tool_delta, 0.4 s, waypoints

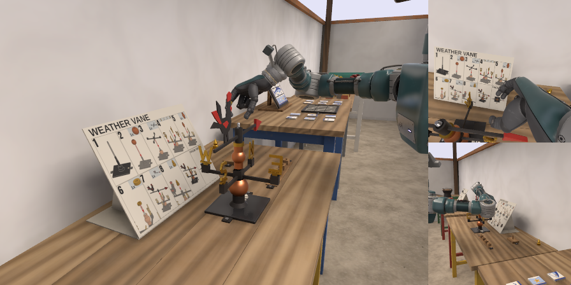R 71 175 922, -34 86 -38, -78 -4 62, 47, tips 15 16 124, 24 77 125, 6 78 125, -10 41 65, -21 39 59. Base. Camera 429, -1 28 96, 100 2 0

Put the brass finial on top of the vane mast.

R395602487496488510501t500500500i500500500m500500500r500499501l500500501 B500500500
